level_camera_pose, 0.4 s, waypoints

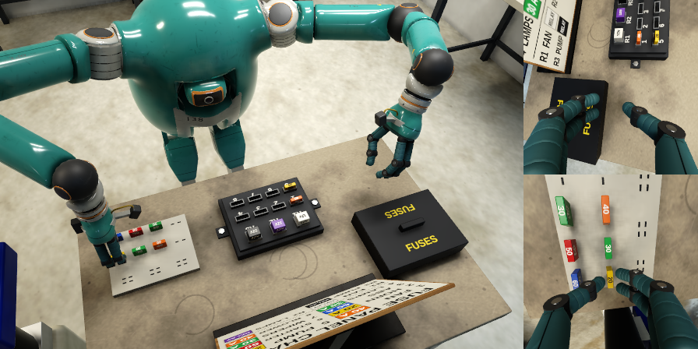R -307 765 375, 3 100 -9, 34 -10 -94, 14, tips 0 -16 145, 12 15 147, -12 15 147. L 274 665 543, -29 90 -33, -39 20 90, 32, tips 0 25 146, 12 -24 147, -12 -24 147. Base. Camera 814, 1 79 61, 100 -1 0
R423691344503600491534490406014t500500500i500500500m500500500 L568666386471590467461520590032t500500500i500500500m500500500 B500500500

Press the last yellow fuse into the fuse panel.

R423693344503599490534490406001t500506500i500492500m500492500
